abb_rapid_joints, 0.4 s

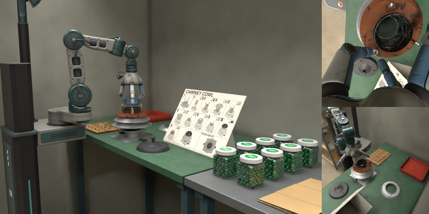R joints 78 -57 -12 120 0 72 11, 340 -257 199, 0 0 -100, 85 -53 0, 21, tips 0 -20 157, 124 0 138, 0 20 157, -124 0 138. Torso joints 581. Base. Camera -610 -1707 437, 61 78 -15, 78 -62 -1
MoveAbsJ [78.2,-56.9,-11.8,120.3,-0.4,71.7,10.8], vmax, fine, tool0;
g_MoveTo 21.4;
Set_thumb [0.0,-20.3,157.3];
Set_index [123.8,0.0,137.9];
Set_middle [0.0,20.2,157.1];
Set_ring [-123.8,0.0,138.1];
Set_torso [581.5];
Set_base [0.0,0.0,0.0];

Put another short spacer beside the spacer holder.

MoveAbsJ [78.2,-57.2,-11.2,122.7,-0.1,68.6,10.5], vmax, fine, tool0;
g_MoveTo 21.5;
Set_index [123.4,0.0,138.4];
Set_middle [0.0,19.5,157.1];
Set_ring [-123.1,0.0,139.0];
